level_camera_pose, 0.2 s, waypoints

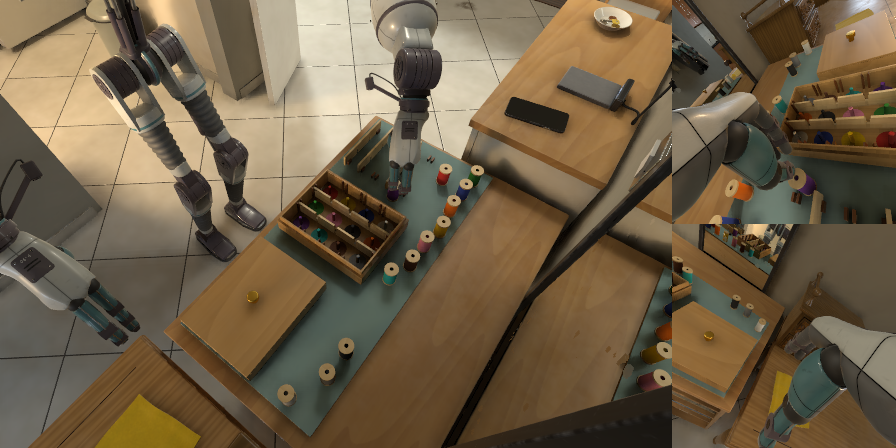R -397 647 246, 0 100 0, 79 0 -61, 119, tips 21 -14 152, 30 130 154, 6 130 155. L 135 793 608, -2 100 -6, 4 6 100, 12, tips 22 -42 153, 29 -74 154, 6 -74 155. Camera 899, -1 85 52, 100 1 0
R401662312500600500579500439119t500500500i500500500m500500500 L534698402498600494504506600012t500500500i500500500m500500500

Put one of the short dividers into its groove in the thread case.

R401661312500600500579500439119 L538698410499600494487506599012
